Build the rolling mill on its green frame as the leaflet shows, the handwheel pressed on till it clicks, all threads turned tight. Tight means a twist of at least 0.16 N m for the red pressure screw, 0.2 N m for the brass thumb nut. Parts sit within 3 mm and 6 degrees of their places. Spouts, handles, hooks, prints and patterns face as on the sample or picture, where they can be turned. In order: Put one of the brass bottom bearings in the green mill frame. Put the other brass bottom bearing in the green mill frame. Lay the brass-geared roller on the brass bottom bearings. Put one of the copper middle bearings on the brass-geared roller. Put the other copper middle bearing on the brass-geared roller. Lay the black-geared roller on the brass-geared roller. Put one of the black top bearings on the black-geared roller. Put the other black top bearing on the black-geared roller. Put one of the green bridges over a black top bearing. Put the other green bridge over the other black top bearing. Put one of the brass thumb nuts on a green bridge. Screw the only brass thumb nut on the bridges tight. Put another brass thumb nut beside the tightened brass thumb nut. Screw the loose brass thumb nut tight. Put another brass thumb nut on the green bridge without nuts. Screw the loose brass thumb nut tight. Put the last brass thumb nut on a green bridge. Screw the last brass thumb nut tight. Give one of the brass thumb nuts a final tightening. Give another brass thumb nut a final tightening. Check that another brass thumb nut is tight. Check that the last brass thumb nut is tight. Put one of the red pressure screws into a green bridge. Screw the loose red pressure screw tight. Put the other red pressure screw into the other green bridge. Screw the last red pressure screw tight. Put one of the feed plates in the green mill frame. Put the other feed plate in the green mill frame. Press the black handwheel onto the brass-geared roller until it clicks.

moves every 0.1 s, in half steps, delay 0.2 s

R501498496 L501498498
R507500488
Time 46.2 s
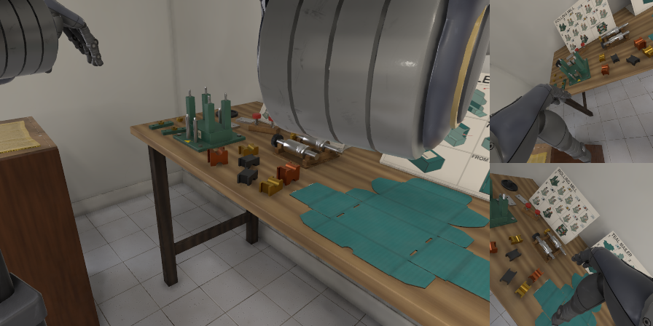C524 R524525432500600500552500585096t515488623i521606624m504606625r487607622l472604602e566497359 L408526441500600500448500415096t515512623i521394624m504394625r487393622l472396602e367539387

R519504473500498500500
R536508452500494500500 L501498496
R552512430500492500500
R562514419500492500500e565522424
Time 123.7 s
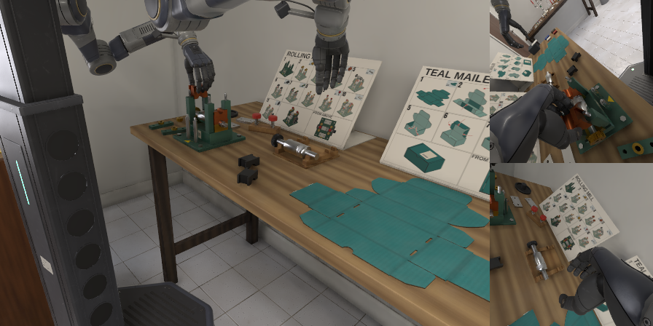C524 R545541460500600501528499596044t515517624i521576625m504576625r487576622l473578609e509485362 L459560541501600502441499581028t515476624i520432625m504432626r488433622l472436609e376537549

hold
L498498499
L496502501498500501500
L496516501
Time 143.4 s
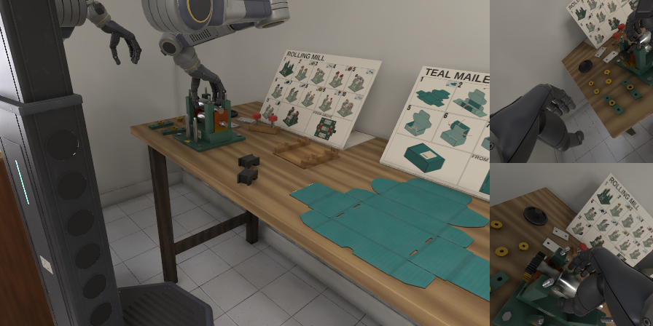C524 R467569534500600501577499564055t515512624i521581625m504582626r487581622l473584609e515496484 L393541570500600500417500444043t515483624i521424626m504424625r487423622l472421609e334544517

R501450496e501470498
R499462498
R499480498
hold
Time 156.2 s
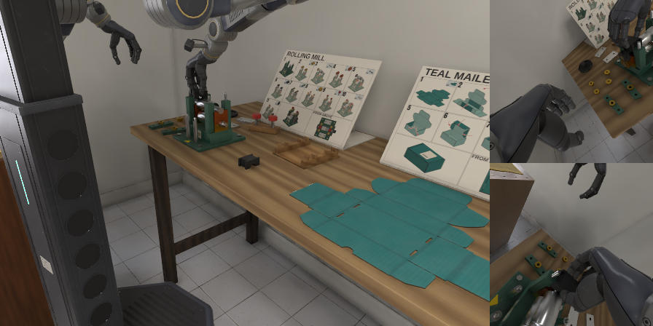C524 R459561542496599513431488572029t515524624i521568625m504568626r487563621l472564609e530482466 L393541570500600500417500444043t515483624i521424626m504424625r487423622l472421609e335544516

R498504499
R498506499499500498500
R498506501497500497500m500491496r500501500e491496511
R497506503494500495500
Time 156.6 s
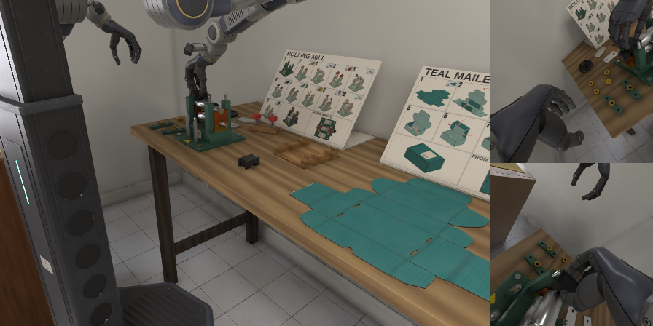C524 R459562542498599517430487570029t516524624i521568625m504567625r487562621l472564609e530482466 L393541570500600500417500444043t515483624i521424626m504424625r487423622l472421609e335544516

R496504501494500495500
R498502499497500497500
hold
hold
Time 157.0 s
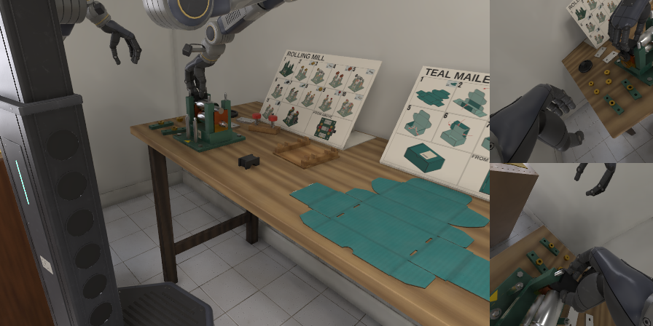C524 R459564542501599512429492570029t516524624i521568625m504567625r487562621l472564609e527481469 L393541570500600500417500444043t515483624i521424626m504424625r487423622l472421609e335544516

hold
Rt500511498i500494499m500495499
Rt500499500i500499500m500499500
Rt500499500i500501500m500501500r500502500l500502500
R499500498t500498500i500503500m500503500r500503500l500503500
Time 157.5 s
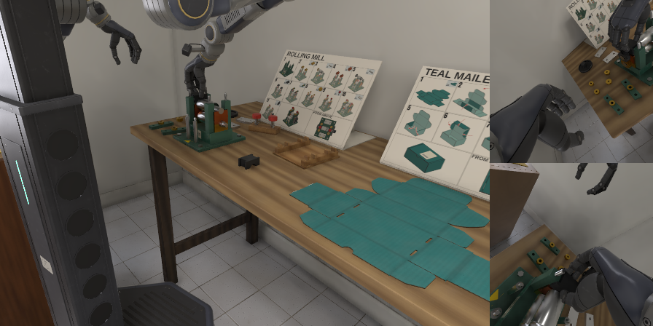C524 R459564542502599512429492570030t516524624i521569626m504567626r487563621l472564609e527481469 L393541570500600500417500444043t515483624i521424626m504424625r487423622l472421609e335544516

Rt500497500i500505500m500505500r500504500l500505500
Rt500494500i500506500m500508500r500510500l500510500
Rt499495500r500510500l500511500
Rt499495500
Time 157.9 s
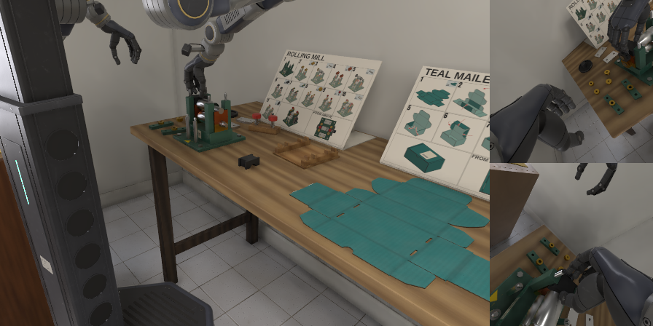C524 R458564542501599512429492570036t516521624i521572625m504571625r487567621l472568609e527481469 L393541570500600500417500444043t515483624i521424626m504424625r487423622l472421609e335544516

Rr500503500
Rt499497500
R501492496
R501474498
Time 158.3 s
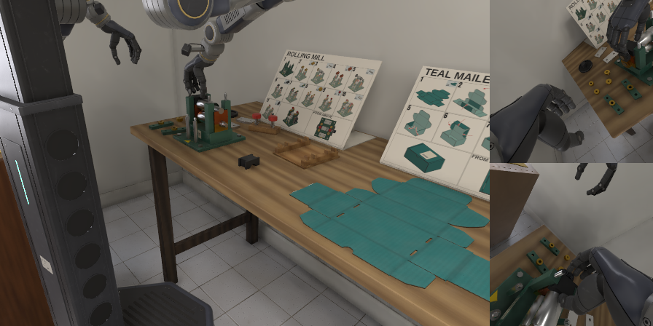C524 R458564542501599512429492570044t515517624i521576625m504576625r487576621l472578609e527481469 L393541570500600500417500444043t515483624i521424626m504424625r487423622l472421609e335544516

R499460498500500500500t500501500
R499456496t500502500
R499466496e500484494
R501484498t500502500
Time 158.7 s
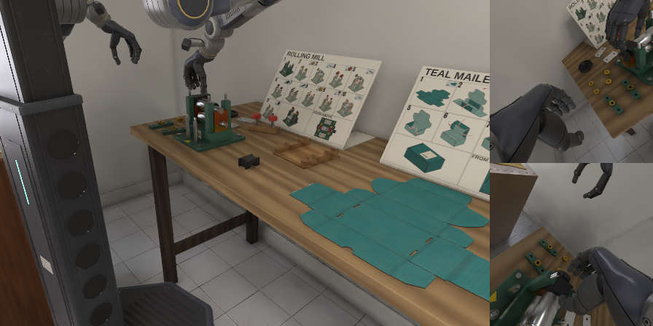C524 R458558542502599512429493571045t515516624i521576625m504576625r487576621l472578609e528478467 L393541570500600500417500444043t515483624i521424626m504424625r487423622l472421609e335544516

hold
hold
hold
R509498481t500497500i500504500m500503500r500504500l500504500
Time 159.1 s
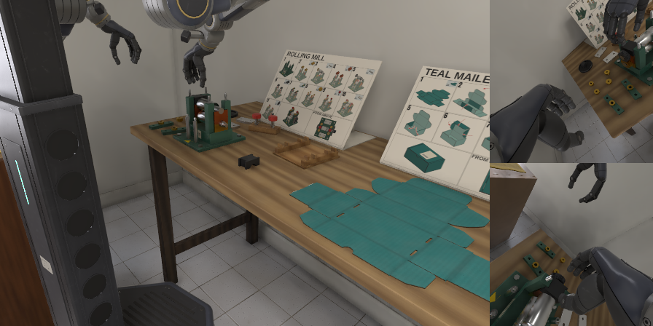C524 R458555542502599512429493570043t515518624i521576625m504576625r487576621l472578609e528477467 L393541570500600500417500444043t515483624i521424626m504424625r487423622l472421609e335544516

R522496462498500501500
R539494441496502501500t500497500e534492444
R553494424496502501500m500501500e537486427
R558494414496502501500e540488409
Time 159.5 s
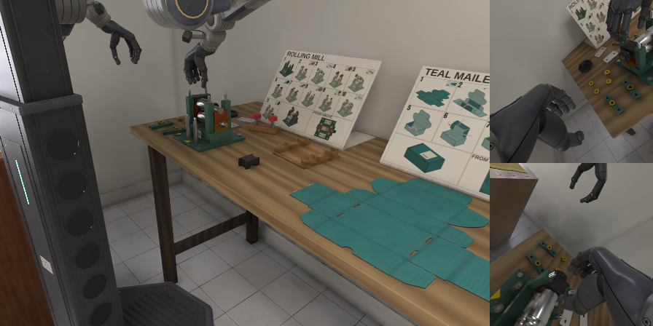C524 R462554537501599511430493571048t515515624i521579625m504579625r487579621l472582609e532476460 L393541570500600500417500444043t515483624i521424626m504424625r487423622l472421609e335544516

R557494412496502499500e537502401
R557494412494502500500e538528391
R557494412494502502500e532540382
R557494412494502502500e521546375
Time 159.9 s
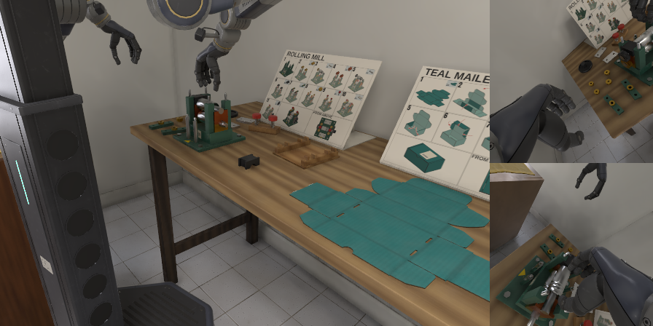C524 R474553519501600508431495572050t515515624i521579625m504579625r487579621l472582609e540476438 L393541570500600500417500444043t515483624i521424626m504424625r487423622l472421609e335544516

R558494414494502500500e507542377
R558494414494502500500e492530381
R558498414494502500500e480520383
R556512415494502502500e470522386
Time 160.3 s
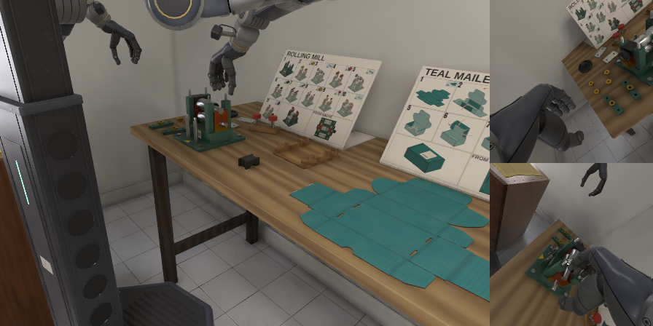C524 R485552502501600505432496573050t515515624i521579625m504579625r487579621l472582609e542483417 L393541570500600500417500444043t515483624i521424626m504424625r487423622l472421609e335544516

R553530420494502502500e465530404
R543556435496502499500e471536429
R534578452496502499500e481540456
R519588472e491544484 Le501500502
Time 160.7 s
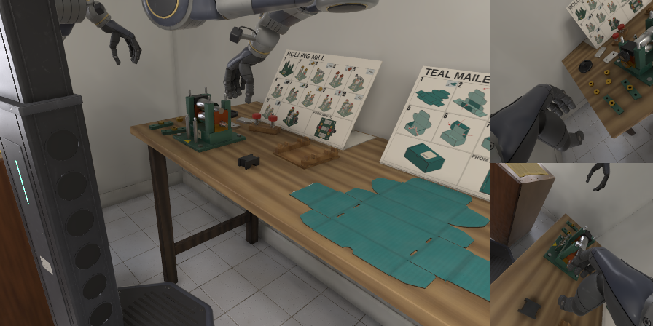C524 R497555483500600502433498574050t515515624i521579625m504579625r487579621l472582609e536489392 L393541570500600500417500444043t515483624i521424626m504424625r487423622l472421609e335544516

R509588487e500544500
R503580495e503542510
R499572498e503540510
R498558499e501536510
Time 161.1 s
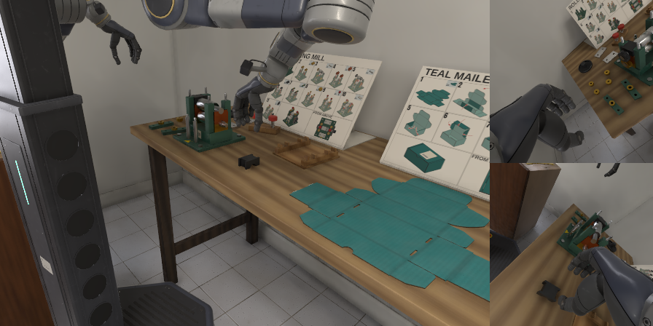C524 R502575476499600500434500575050t515515624i521579625m504579625r487579621l472582609e533501387 L393541570500600500417500444043t515483624i521424626m504424625r487423622l472421609e335544516

R499544498e500526508
R499524498
hold
hold
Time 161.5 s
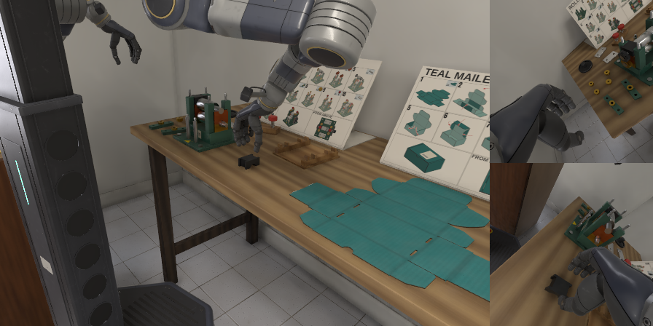C524 R502587476500600500434500575050t515515624i521579625m504579625r487579621l472582609e533507388 L393541570500600500417500444043t515483624i521424626m504424625r487423622l472421609e335544516

hold
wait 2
R498500501
hold
hold
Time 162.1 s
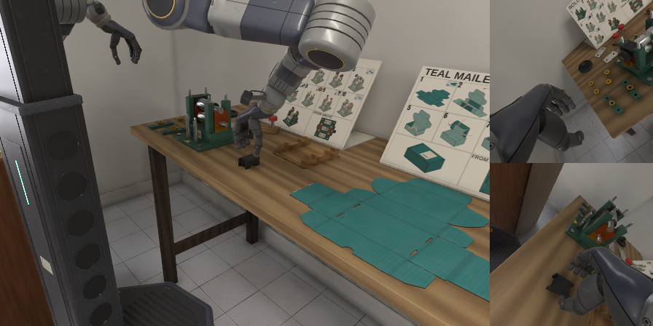C524 R502588476500600500434500575050t515515624i521579625m504579625r487579621l472582609e533507388 L393541570500600500417500444043t515483624i521424626m504424625r487423622l472421609e335544516

hold
R500512500
R500528500
R498534499
R498530499
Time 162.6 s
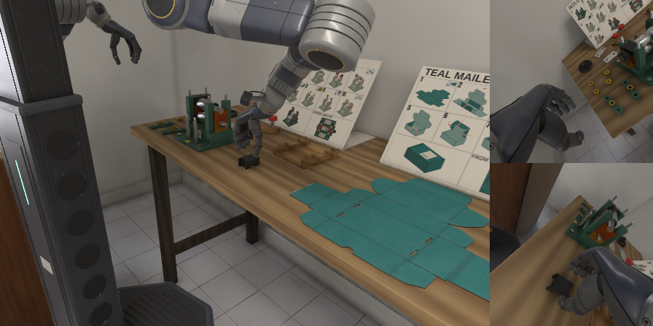C524 R502590477500600500434500575050t515515624i521579625m504579625r487579621l472582609e533509389 L393541570500600500417500444043t515483624i521424626m504424625r487423622l472421609e335544516

R499518498
hold
R499500498
hold
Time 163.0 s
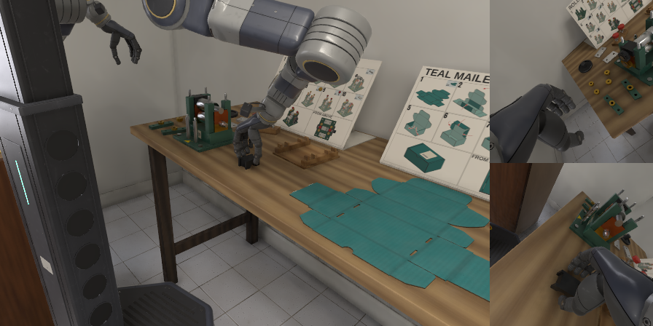C524 R502595477500600500434500575050t515515624i521579625m504579625r487579621l472582609e533512390 L393541570500600500417500444043t515483624i521424626m504424625r487423622l472421609e335544516

Rt500505500i500496500m500495500r500496500l500495500
Ri500495500r500495500l500494500
Rt500505500i500495500m500495500l500494500
Rt500504500i500495500m500495500r500496500l500494500
Rt500503500i500495500m500495500r500496500l500494500
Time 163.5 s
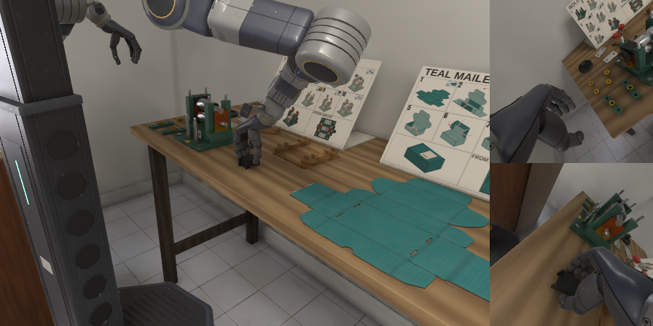C524 R502595477500600500434500575042t515518624i521575626m504575625r487576621l472577609e533512390 L393541570500600500417500444043t515483624i521424626m504424625r487423622l472421609e335544516

Rt500503500i500495500m500495500r500496500l500494500
Rt500504500i500494500m500495500r500496500l500495500
Rt500504500i500494500m500499500r500496500l500495500
Ri500498499m500498499r500493500
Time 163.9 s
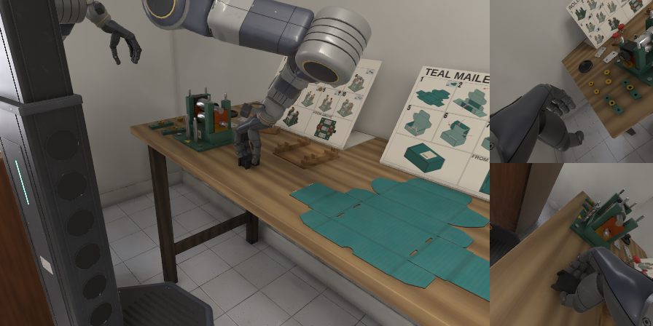C524 R502595477500600500434500575033t515522624i521570626m504569626r487571621l472570609e533512390 L393541570500600500417500444043t515483624i521424626m504424625r487423622l472421609e335544516

Rt501513497i499495498m500497498
Rt502521494i499490497m500494498r500498500
Rt501523493i499489497r501498499
R499496498t500523494i500487497m501493499r501497499l500498500
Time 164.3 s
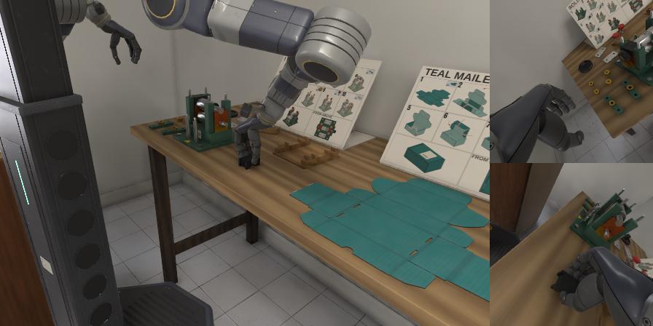C524 R502595477500600500434500575031t516522625i521568625m504568625r487566622l472566609e533512390 L393541570500600500417500444043t515483624i521424626m504424625r487423622l472421609e335544516

R498482501m501493498
R493464506r500497499e510474505
R484444524e521462527
R475428541499500498500
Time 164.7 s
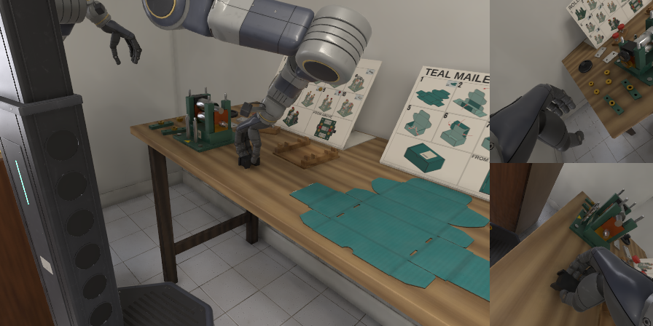C524 R502593477500600500434500575029t516524624i521568626m504568626r488566621l472564609e534510390 L393541570500600500417500444043t515483624i521424626m504424625r487423622l472421609e335544516

R467424551497498497500
R463426557497498497500
R463426559497500497500e526458580
R463424557497500497500e522454581
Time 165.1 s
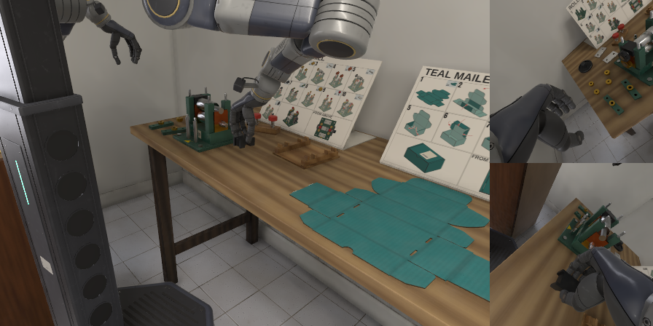C524 R496578486501600498433502574029t516524624i521568626m504568626r488566621l473564609e540500403 L393541570500600500417500444043t515483624i521424626m504424625r487423622l472421609e335544516

R463424557498500499500e512452582
R463426557498500499500e507454579
R465426558498500499500e500456577
R465426558497498497500e494456579
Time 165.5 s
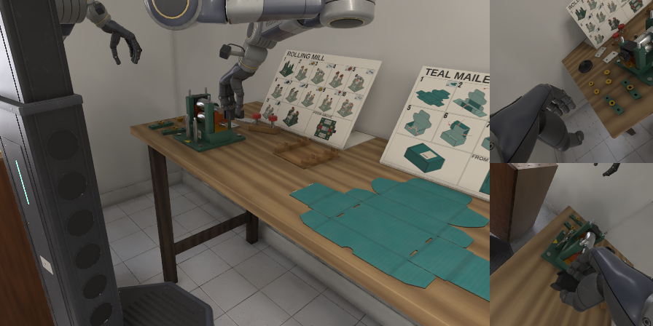C524 R489562499503600496433506574029t516524624i521568626m504568626r488566621l473564609e544490421 L393541570500600500417500444043t515483624i521424626m504424625r487423622l472421609e335544516

R465426556e487460577
R464432554498500499500e484466574
R469470549498500499500e484482567
R475510541499500498500
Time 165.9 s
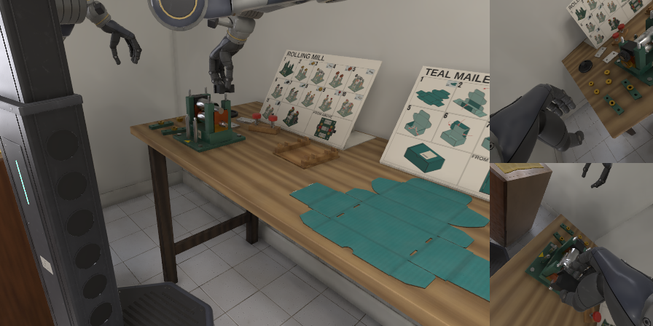C524 R481546513505600493433509573029t516524624i521568626m504568626r488566621l473564609e541481438 L393541570500600500417500444043t515483624i521424626m504424625r487423622l472421609e335544516

R486544523
R495560506t499522493r500498500
R503556495e500526508
R502542493e498514507
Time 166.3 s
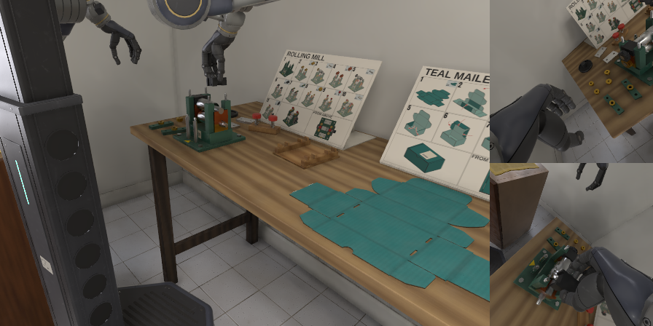C524 R476550520506599492433511573029t516524624i521568626m504568626r488566621l473564609e540484447 L393541570500600500417500444043t515483624i521424626m504424625r487423622l472421609e335544516

R499520496e499510504
R499504498e499504502
Re500500500
hold
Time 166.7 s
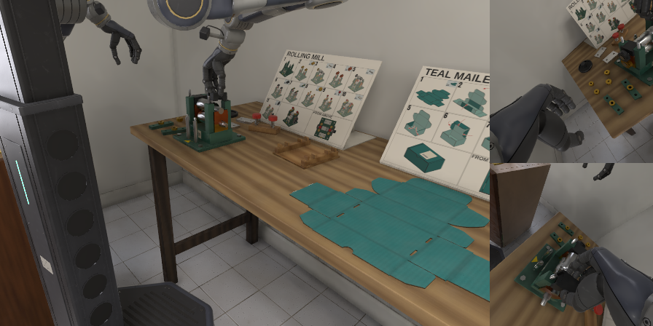C524 R477558520506599492433510573029t515524624i521568626m504568626r487567622l473564609e540486447 L393541570500600500417500444043t515483624i521424626m504424625r487423622l472421609e335544516

hold
hold
hold
R499498496
